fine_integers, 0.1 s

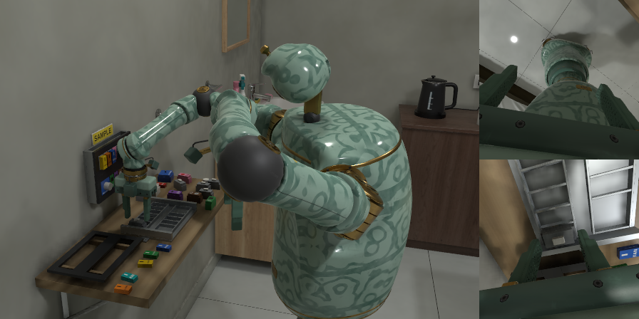R 502 -298 906, 1 1 -100, -91 40 0, 51. L 279 122 1112, 0 0 -100, 0 -100 0, 110. Base. Camera 409 1041 1567, -14 -93 -35, -99 15 2
50158,-29779,90574,-17105,26240,6,5073,27895,12186,111247,-31414,-5,15,11000,0,0,0

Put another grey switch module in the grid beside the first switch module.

48296,-31546,91796,-17084,26239,9,5373,27876,12175,111253,-31415,-5,4,11000,-8,-10,-2
